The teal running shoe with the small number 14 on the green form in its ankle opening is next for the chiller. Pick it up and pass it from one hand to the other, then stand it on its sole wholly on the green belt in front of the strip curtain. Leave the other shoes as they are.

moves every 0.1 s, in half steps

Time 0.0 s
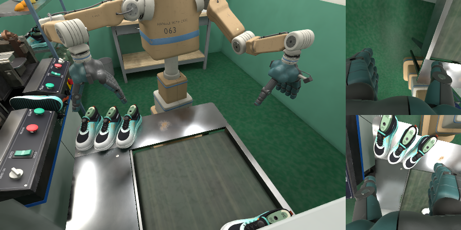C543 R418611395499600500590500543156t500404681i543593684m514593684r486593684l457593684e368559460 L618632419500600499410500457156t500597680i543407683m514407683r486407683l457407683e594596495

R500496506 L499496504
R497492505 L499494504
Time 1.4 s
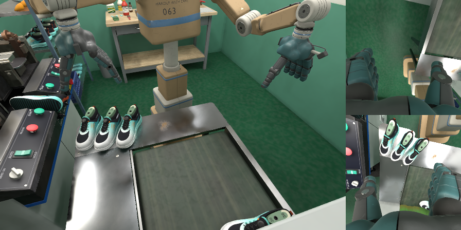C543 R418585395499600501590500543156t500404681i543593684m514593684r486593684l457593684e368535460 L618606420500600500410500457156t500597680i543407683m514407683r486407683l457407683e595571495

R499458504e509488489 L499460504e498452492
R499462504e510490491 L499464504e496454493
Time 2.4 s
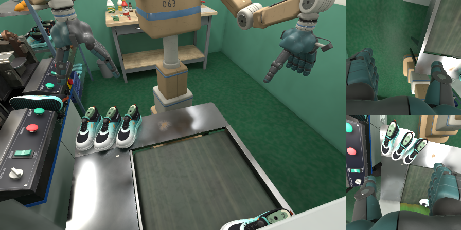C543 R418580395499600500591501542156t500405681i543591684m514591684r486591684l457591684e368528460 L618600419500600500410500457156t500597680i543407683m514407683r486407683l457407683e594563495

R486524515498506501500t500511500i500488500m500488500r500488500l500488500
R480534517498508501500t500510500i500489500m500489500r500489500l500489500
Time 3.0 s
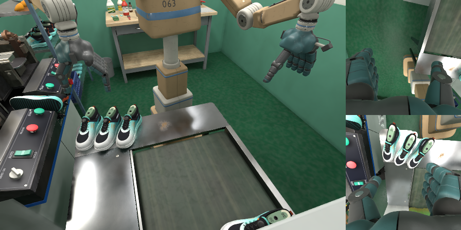C543 R410597401497600497595504529122t500422681i543571684m514571684r486571684l457571684e363521469 L618600419500600500410500457156t500597680i543407683m514407683r486407683l457407683e594563495

R464554531494514500500t500511500i500489500m500489500r500489500l500489500
R462554533494514500500t500511500i500488500m500488500r500488500l500488500
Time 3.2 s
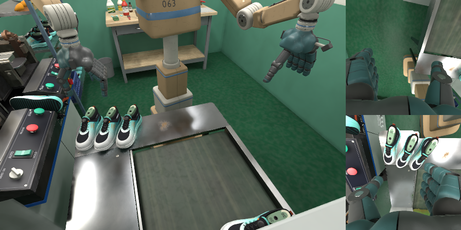C543 R406604403497600495597504524111t500428681i543565683m514565683r486565683l457565683e361517472 L618600419500600500410500457156t500597680i543407683m514407683r486407683l457407683e594563495

R460554534494514500500t500511500i500487500m500487500r500487500l500487500
R461554536494514500500t500511500i500488500m500488500r500488500l500488500
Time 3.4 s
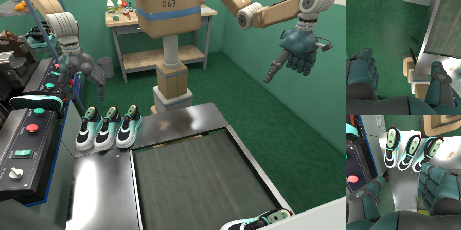C543 R402611406496600494598505519098t500433681i543557683m514557683r486557683l457557683e360513474 L618600419500600500410500457156t500597680i543407683m514407683r486407683l457407683e594563495

R460552538493514498500t500511500i500488500m500488500r500488500l500488500
R460550538491514499500t500511500i500495500m500495500r500495500l500495500
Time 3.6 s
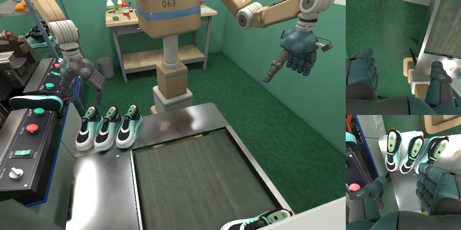C543 R398618410497600491599504513086t500439681i543550684m514550684r486550684l457550684e360509475 L618600419500600500410500457156t500597680i543407683m514407683r486407683l457407683e594563495

R458546539491514499500t500511500i500495500m500495500r500495500l500495500
R458546541491514499500t500500499i500499500m500499500r500499500l500499500
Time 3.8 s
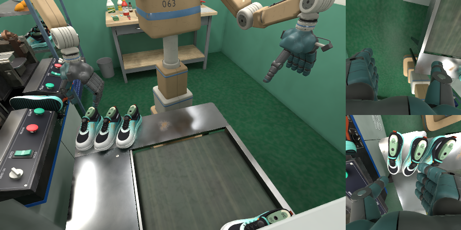C543 R394624413497599488600504507079t500444681i543549684m514549684r486549684l457549684e360507476 L618600419500600500410500457156t500597680i543407683m514407683r486407683l457407683e594563495

R457546543491512499500t500505500i500496500m500496500r500496500l500496500
R458546545491512499500t500502500i500498500m500498500r500498500l500498500
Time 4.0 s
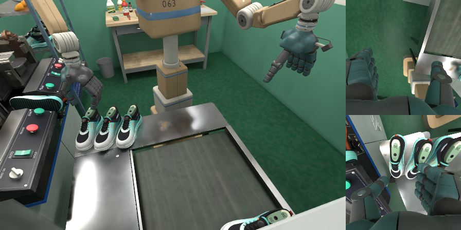C543 R389630417497599485600503502077t500444680i543548684m514548684r486548684l457548684e359507479 L618600419500600500410500457156t500597680i543407683m514407683r486407683l457407683e594563495

R458544545491512497500t500505500
R462542544491512497500t500505500
